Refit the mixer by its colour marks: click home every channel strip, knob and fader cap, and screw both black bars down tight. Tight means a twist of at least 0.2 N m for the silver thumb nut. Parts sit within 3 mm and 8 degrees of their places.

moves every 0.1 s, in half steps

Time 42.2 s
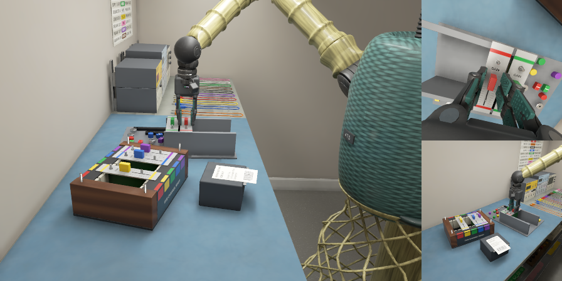C522 R485602545500600501400500494030e556487623

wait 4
R502498498
hold
hold
R500500498
hold
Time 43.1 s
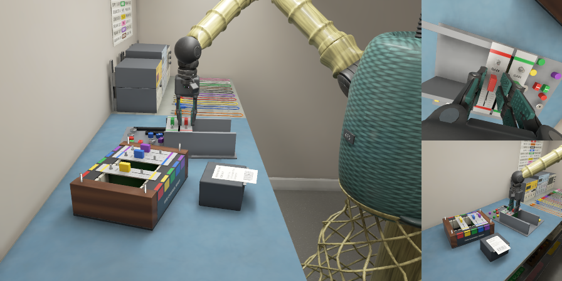C522 R485602545500600501400500494030e556487623

hold
R500500500500500500470
hold
hold
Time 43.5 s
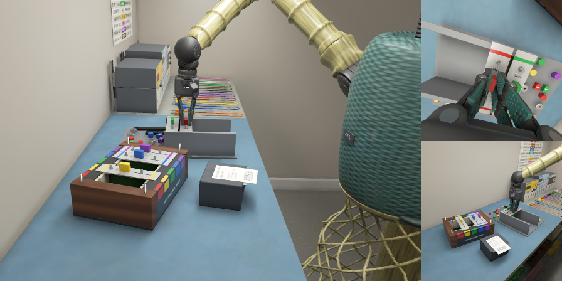C522 R485602545500600501400500494011e556487623

hold
hold
hold
R502484498e507502507
R502456498
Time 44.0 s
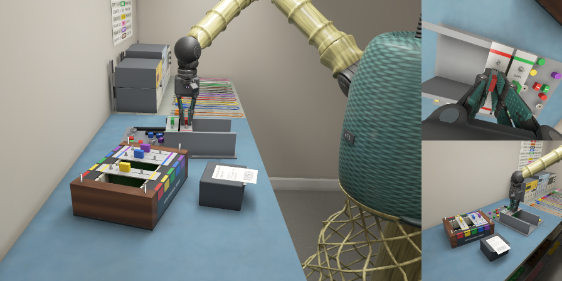C522 R485602545500600501400500494011e557487623

R500426500
R500402500
R501394496e535474506
R499394494500502500500e533476504
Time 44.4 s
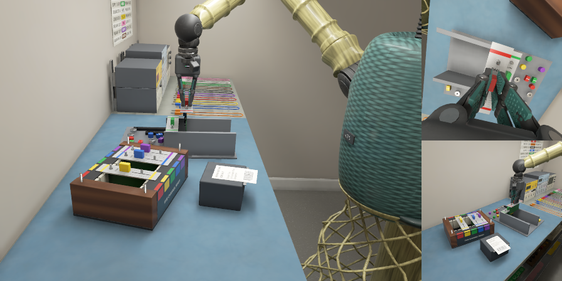C522 R485582545500600500400500494011e564482625

R491408479500512500500e518468480
R481428448500528500500e495458446
R473454419502540498500
R467480403500548500500
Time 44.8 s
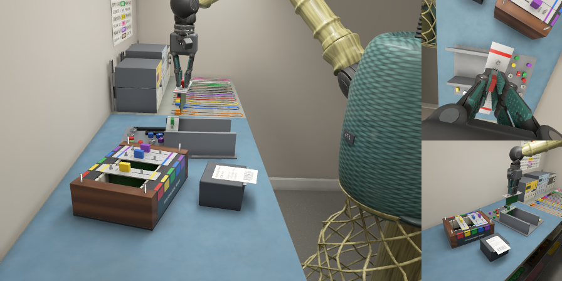C522 R482566535501600501401500512011e564474615

R467496399500552500500
R467500401500552500500e460470392
R465500400498552502500e462478394
R467502399498554502500e468480393
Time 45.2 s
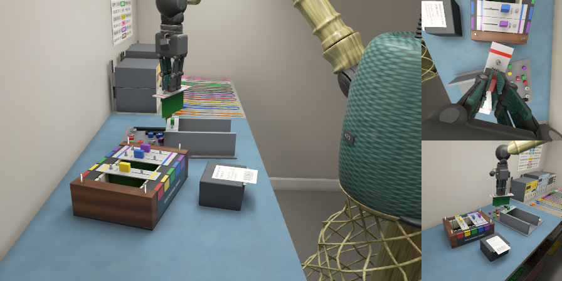C522 R475566516501600501411500545011e556467591

R467500399498554500500e469484389
R467498399500552500500e471490389
R465500400500552500500
R465500400500554502500
